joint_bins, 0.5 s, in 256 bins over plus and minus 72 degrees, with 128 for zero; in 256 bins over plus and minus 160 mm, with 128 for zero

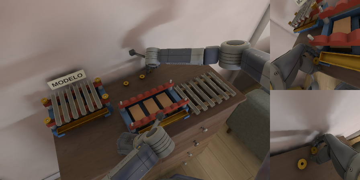R joints 16 68 -89 53 33 -73 103, 674 -162 918, 13 11 -99, 63 -77 0, 34, tips 15 22 124, 24 71 125, 7 71 126, -10 40 66, -22 39 59. L joints 50 47 -118 122 5 -108 108, 351 151 919, 0 0 -100, -83 -56 0, 34, tips 15 -22 125, 24 -71 126, 7 -71 125, -10 -40 66, -21 -39 60. Torso joints 667. Base. Camera 115 224 1588, 56 -28 -78, -53 -85 -7

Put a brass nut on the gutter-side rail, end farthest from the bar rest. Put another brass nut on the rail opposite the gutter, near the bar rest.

128 128 128 128 128 128 128 18 128 133 128 128 122 128 128 123 128 128 128 128 128 128 128 128 128 127 128 128 129 128 20 129 126 128 128 131 128 128 134 128 128 128 128 128 128 128 128 128 128 128
